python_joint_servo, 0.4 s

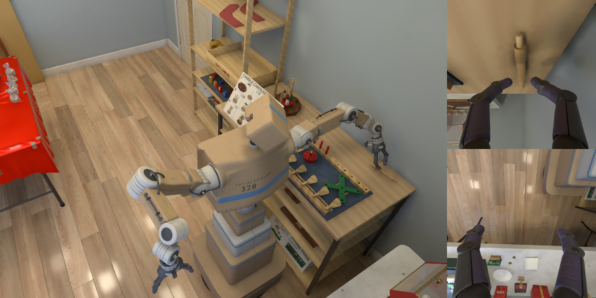R joints -3 131 0 105 -72 38 23, 288 -520 226, 0 0 -100, 0 100 0, 126, tips 0 -74 146, 0 74 147. L joints 13 101 -88 52 28 41 25, 222 798 48, 55 5 -83, -10 100 0, 32, tips 0 24 145, 0 -24 146. Torso joints 446. Base. Camera 782 -626 1417, -59 37 -72, 52 86 2
right.servo_j([-0.050, 2.294, 0.001, 1.826, -1.249, 0.665, 0.400])
right.gripper.move(0.126)
right.move_thumb(0.000, -0.074, 0.146)
right.move_index(0.000, 0.074, 0.147)
left.servo_j([0.230, 1.757, -1.538, 0.914, 0.488, 0.722, 0.445])
left.gripper.move(0.032)
left.move_thumb(0.000, 0.024, 0.145)
left.move_index(0.000, -0.024, 0.146)
torso.move(0.446)
base.move(0.000, 0.000, 0.000)

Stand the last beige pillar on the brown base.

left.servo_j([0.207, 1.717, -1.483, 0.876, 0.445, 0.728, 0.419])
left.move_thumb(0.000, 0.025, 0.145)
